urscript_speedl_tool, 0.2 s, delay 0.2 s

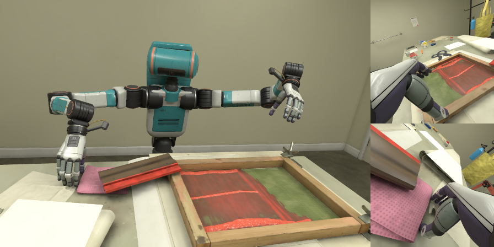R -309 505 798, 1 100 0, 6 0 -100, 66, tips 15 7 122, 22 88 123, 4 88 123, -13 89 120, -27 89 104. L 386 283 991, -39 89 -22, -16 17 97, 93, tips 15 10 122, 21 -103 119, 4 -105 123, -13 -106 119, -28 -102 98. Camera 504, 3 34 94, 100 -10 0

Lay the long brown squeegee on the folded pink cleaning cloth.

speedl(in_tool([0.003, -0.008, -0.085, 0.00, 0.00, 0.00]), a=5) # right
rq_move(205) # right
set_thumb([0.008, 0.119, -0.039]) # right
set_index([-0.001, -0.071, -0.008]) # right
set_middle([0.000, -0.036, -0.010]) # right
set_ring([0.000, -0.008, 0.000]) # right
set_little([0.000, 0.000, 0.000]) # right
speedl(in_tool([0.000, 0.000, 0.000, 0.00, 0.00, 0.00]), a=5) # left
rq_move(0) # left
set_thumb([0.000, 0.000, 0.000]) # left
set_index([0.000, 0.000, 0.000]) # left
set_middle([0.000, 0.000, 0.000]) # left
set_ring([0.000, 0.000, 0.000]) # left
set_little([0.000, 0.000, 0.000]) # left
